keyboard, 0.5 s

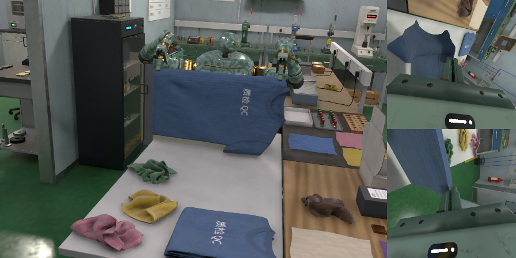R -163 384 1964, -14 70 -70, -14 -72 -68, 4. L 443 377 1835, -16 70 -69, -15 -71 -69, 4. Base. Camera 1599, 2 34 94, 100 -5 0

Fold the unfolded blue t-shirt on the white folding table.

R> a10 f53 s47 x4 L> a10 f52 s46 x3
